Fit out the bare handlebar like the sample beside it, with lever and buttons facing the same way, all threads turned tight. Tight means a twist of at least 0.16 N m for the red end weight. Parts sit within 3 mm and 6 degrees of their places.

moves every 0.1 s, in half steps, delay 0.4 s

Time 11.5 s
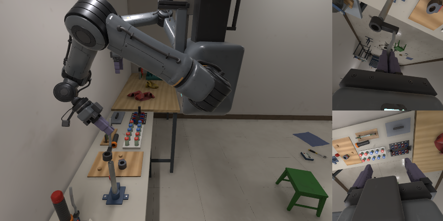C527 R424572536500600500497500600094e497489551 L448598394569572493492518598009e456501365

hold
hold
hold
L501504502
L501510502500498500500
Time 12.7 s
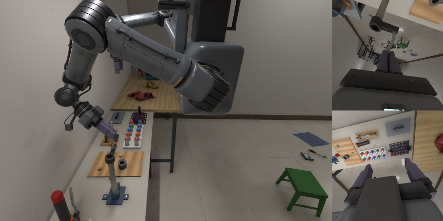C527 R424573535500600500497500600094e497489552 L449602394571570493497513599009e455503365

L498582501e477574497
L498586501
L501586502
L501582502e489570509
L500576500e491570505
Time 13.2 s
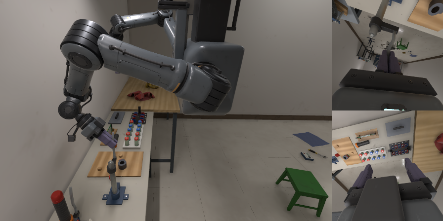C527 R424573535500600500497500600094e497489551 L449616394571570493497513599009e450515364

L500558500
L500538500
L500522500
L500510500
hold
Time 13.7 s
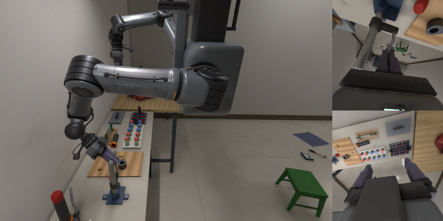C527 R424573535500600500497500600094e497490551 L449639394571570493497514599009e446536366

hold
L498500501500500500517
hold
hold
hold
hold
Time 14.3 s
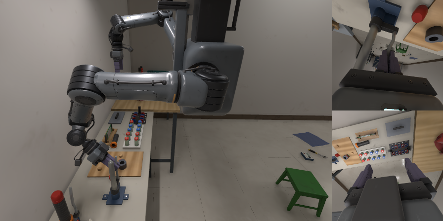C527 R424573536500600500497500600094e497490551 L449645394571570493497513599009e445541367

hold
hold
hold
R500496500 L500496500
R500488500e500488500 L500488500e501488497
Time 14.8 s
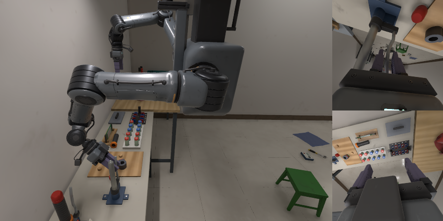C527 R424573536500600500497500600094e497490551 L449645394571570493497513599026e445541368

R500474500e498474501 L500474500e500474500
R498462501e498462501 L500462500e500462500
R500454500e500456500 L500454500e501456497
R500448500e502454496 L502448499e501450497
R500454500e501458497 L500454500e501454497
R500460500e500462500 L500460500e500462500
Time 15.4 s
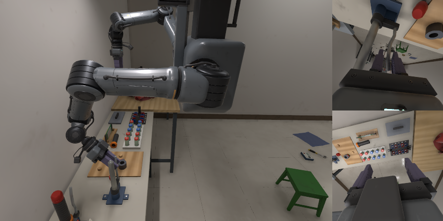C527 R424568535500600500497500600094e497487551 L449641394571570493497513599026e445538367

R500462500e500462500 L500462500e500462500
R500464500e500462500 L500464500e500464500
R500464500e500462500 L500464500e500464500
R500464500e500462500 L500464500e500462500
R500464500e498462501 L500464500e501462502
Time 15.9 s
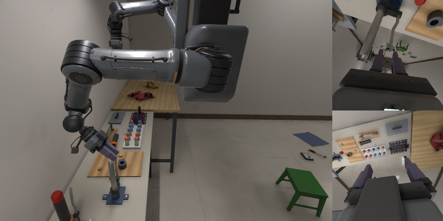C527 R424556536500600500498500600094e497475551 L449629394571570493497513599026e446525367

R500462500e498460501 L500462500e500462500
R500458500e500458500 L500458500e500460500
R500460500e500460500 L500460500e500460500
R500470500e499464503 L500470500e499466503
R500484500e498476504 L500484500e500480504
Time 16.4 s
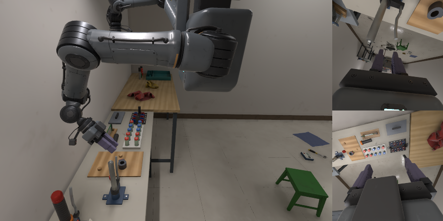C527 R424545536500600500497500600094e497464551 L449617394571570493497513599026e445515367

hold
L502498499
hold
hold
hold
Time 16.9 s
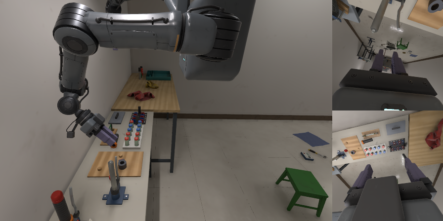C527 R424537536500600500497500600094e497454551 L449610394571570493497513599026e445505368

R500498500 B500499500
B500492500
B500480500
B500468500
B500458500
L499500503 B500450500
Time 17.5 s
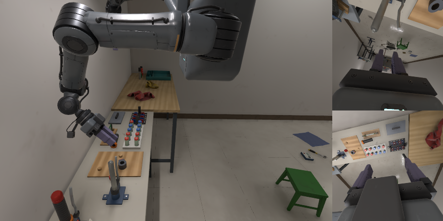C527 R424537536500600500497500600094e497454552 L449610394571570493497513599026e445505367

B500443500
B500439501
B500437501
B500437500
B499439500
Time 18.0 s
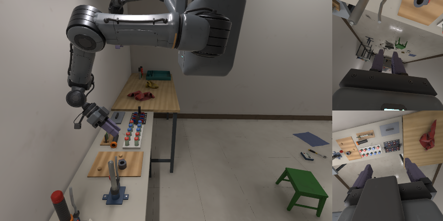C527 R424537554500600500497500600094e496454570 L449609412571570493497513599026e445505386

B499443500
B500450500
B500458500
B500468500
B500479500
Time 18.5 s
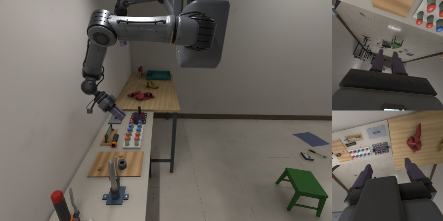C527 R423537586500600500497500600094e495454605 L448610444571570493497513599026e444505421

B500490500
hold
hold
hold
hold
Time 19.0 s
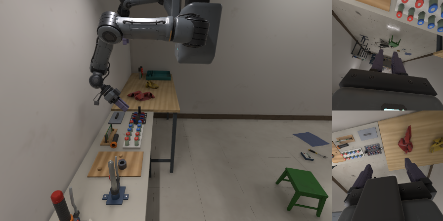C527 R422537610500600500497500600094e495454627 L448610469571570493497513599026e444505443

hold
hold
E503500
E520501
E548503
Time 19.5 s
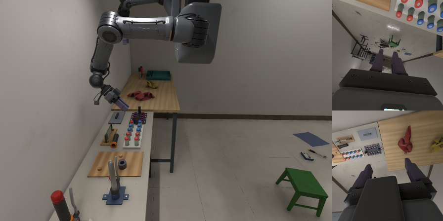C527 R422537611500600500497500600094e495454627 L448610469571570493497513599026e444505443

E582505
E611506
E633507
E643508
E642508
E628507
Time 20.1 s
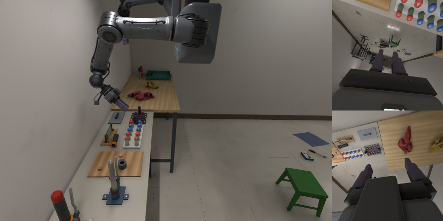C527 R422537611500600500497500600094e495454627 L448610470571570493497513599026e444505443

E604506
E572504
hold
hold
hold
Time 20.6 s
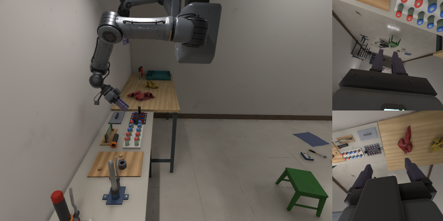C527 R422537611500600500497500600094e495454627 L448610470571570493497513599026e444505443

hold
hold
hold
hold
L499510492489494504500
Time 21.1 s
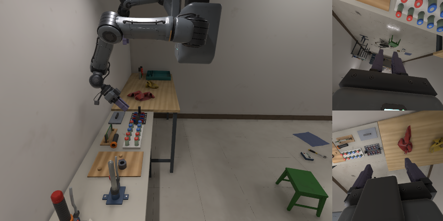C527 R422537611500600500497500600094e495454627 L448610470571570493497513599026e444505443

L498524483477484510505
L496544472464472518500
L494560461451462526509
L494568455443454532500
L490570453441450536505
L492572451444448538500
L492570451447446540504
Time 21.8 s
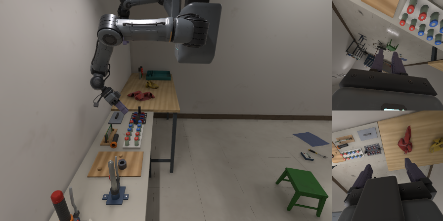C527 R422537611500600500497500600094e495454627 L447615466567574489483529594030e444509441

L492570451450444543500
L490570453454444545504
L490570453457444548500e512544491
L492568451458444549504e514544495
L492566454464446548500
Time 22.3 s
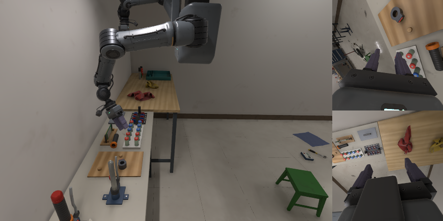C527 R422537611500600500497500600094e495454627 L445633454550583476436554555044e446521434

L491560458470450547500e524558488
L494544468477462538500e523548490
L496528479486476525500
L497514490494488511500
hold
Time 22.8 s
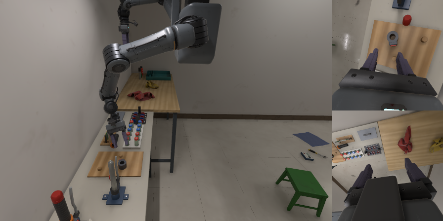C527 R422537611500600500497500600094e495454627 L442654439527587460404522484052e450535432

hold
hold
hold
hold
hold
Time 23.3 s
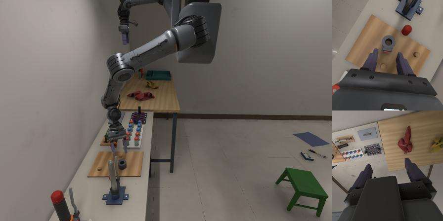C527 R422537611500600500497500600094e495454627 L441661434519587454407500462052e453542431

L501508498499502502500
L501518496e508518499
L504532495e517534500
L504538491500502500500e520538503
L506536492e518532503
L503528492e515526504
L501518496
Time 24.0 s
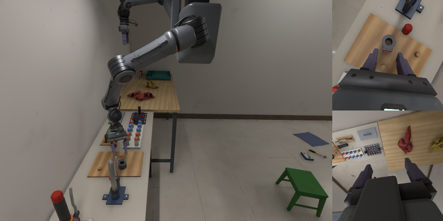C527 R422537611500600500497500600094e495454627 L441664434518587453407500463052e454544431

L500510497
hold
hold
L500500500500500500469
hold
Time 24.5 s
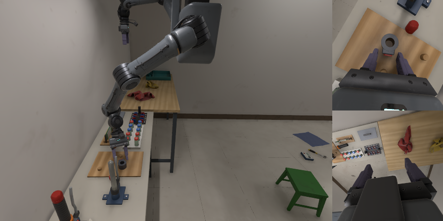C527 R422537611500600500497500600094e495454627 L442672432518587453407500464052e458552432

hold
hold
hold
hold
hold
hold
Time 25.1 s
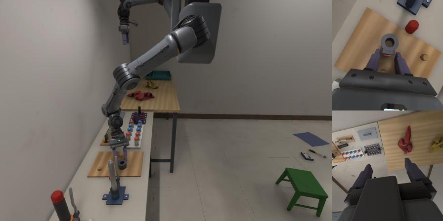C527 R422537611500600500497500600094e495454627 L442672431518587453407500464042e459553432

L500488500
L501472498503504500500
L503450490507516498500
L506432482512530497500
L509422474518548496500
L515418466521564496500e517418380
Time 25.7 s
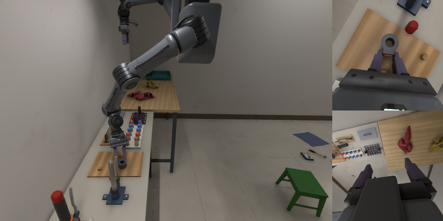C527 R422537611500600500497500600094e495454627 L443671432518587453407500464031e458552431

L518418466520570497500e546432369
L518418466517572500500e568442373
L516420465513574502500e587446378
L516422462509574504500
L516432455505568506500
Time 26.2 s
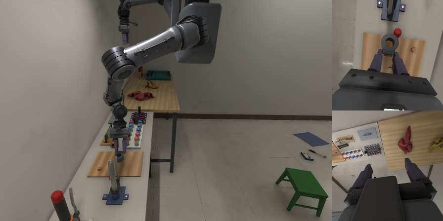C527 R422537611500600500497500600094e495454627 L445650425501593463400505508031e458533407

L517444450504562508500
L517454448500558510500
L515464446496556512500
L514470445496554512500
L513474440495554514500
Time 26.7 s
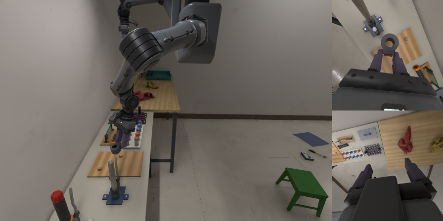C527 R422537611500600500497500600094e495454627 L449629414477595479427498569031e482517374

L513478432492556517500e646490492
L512480437490552517500e612478501
L508484449489538514500
L503490470493522510500
L501496488498510503500
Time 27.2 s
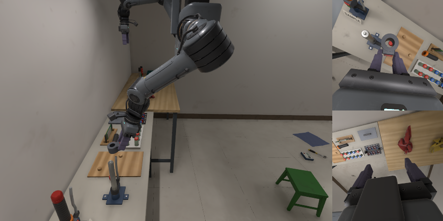C527 R422537611500600500497500600094e495454627 L453620400461591491467495594031e524512360

L501500498
hold
hold
hold
hold
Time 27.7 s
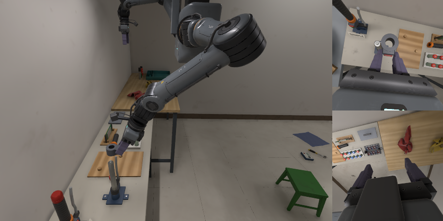C527 R422537611500600500497500600094e495454627 L455616389450586499497500600031e543508361

hold
L500500490
L500502480
L501504468
L500508463
L501514468498498499500
L500518483
L502522494
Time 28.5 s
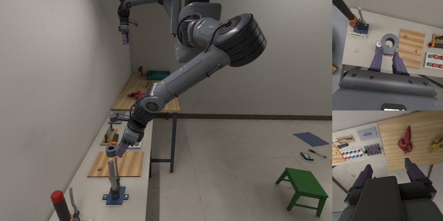C527 R422537611500600500497500600094e495454627 L455617387450587499497500600031e543508361

L501524498
L500534500
L500548500
L500562500
L500574500
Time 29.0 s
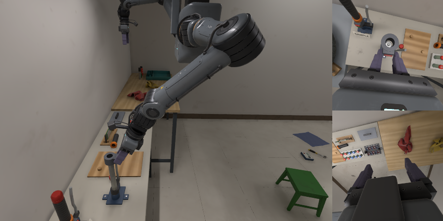C527 R422537611500600500497500600094e495454627 L455621380450587498496500600031e541508361

L500578500
L502578501e443546510
L503576500
L503574500
L500554500
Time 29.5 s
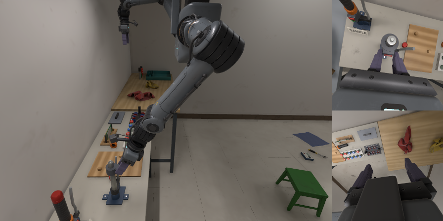C527 R422537611500600500497500600094e495454627 L455636380450587498496500600031e528513360

L500534500
L501520498
L500508500
L500502500
hold
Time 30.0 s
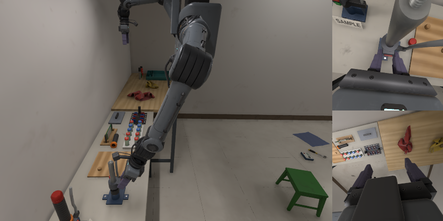C527 R422537611500600500497500600094e495454627 L455656380450587498496500600031e515525363

hold
L500500500500500500516
hold
hold
hold
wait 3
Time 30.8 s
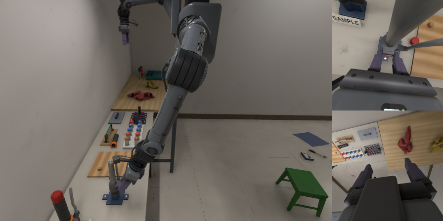C527 R422537611500600500497500600094e495454627 L455658380450587498496500600031e513527364

hold
L503488500
L506472502
L510456510500502500500
L510444527498502499500
L505446554496504499500
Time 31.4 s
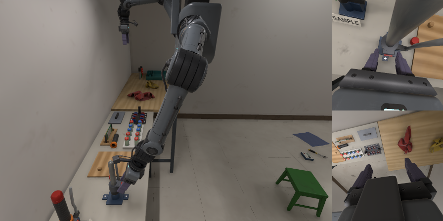C527 R422537611500600500497500600094e495454627 L455658380450587498496500600047e513527364

L496454582494508498500
L490464600492512497500
L484472605489514494500
L476484609485518494500e436528515
L471492608480524493503e412536527
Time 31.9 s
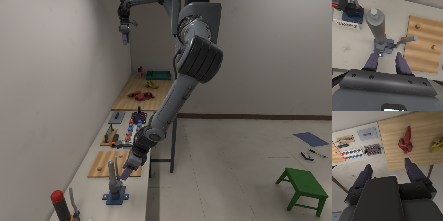C527 R422537611500600500497500600094e495454627 L457645389451587497499503600047e520520361

L467496608480528490500
L467500608478530489500
L466508605475532486500
L465514604474536485504
L460524600473540482500
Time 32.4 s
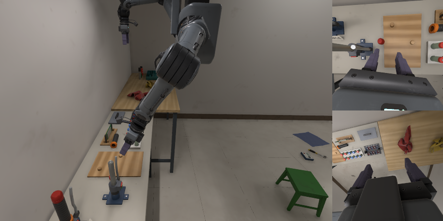C527 R422537611500600500497500600094e495454627 L452640416454589494515515598047e507525365

L458534596471544478500
L458538593468548476500
L458538593469550474500
L458538596472552474503
L458540593472552474500
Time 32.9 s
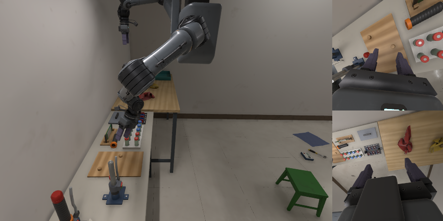C527 R422537611500600500497500600094e495454627 L441644448464592485553533578051e476540387

L459538592475548474500
L462534584479544474500
L472524564484534481500
L481514538491522488500
L491506516496510495500
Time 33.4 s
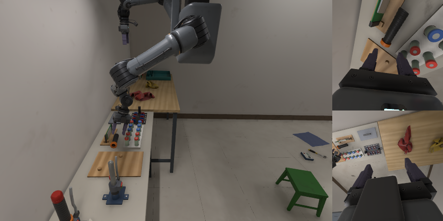C527 R422537611500600500497500600094e495454627 L430654471476594474587533537054e457549427

L496502502
hold
hold
hold
hold
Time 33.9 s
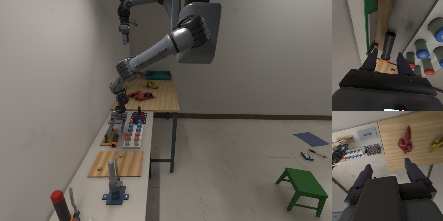C527 R422537611500600500497500600094e495454627 L423659486483593468597521508054e457550453

hold
L498512499
L495524496
L494540495
L490552493
L492548494500500500500
L494536495
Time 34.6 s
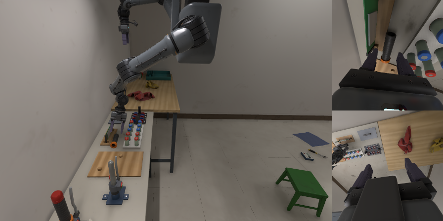C527 R422537611500600500497500600094e495454627 L423661486483593468597521508054e457551454

L495524496
L497512498
hold
hold
L500500500500500500468
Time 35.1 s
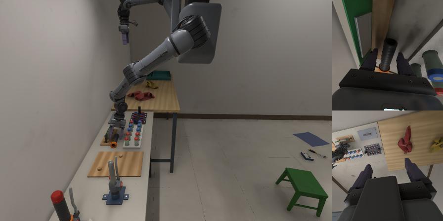C527 R422537611500600500497500600094e495454627 L421673484483593468597521509054e462557461

hold
hold
hold
hold
hold
hold
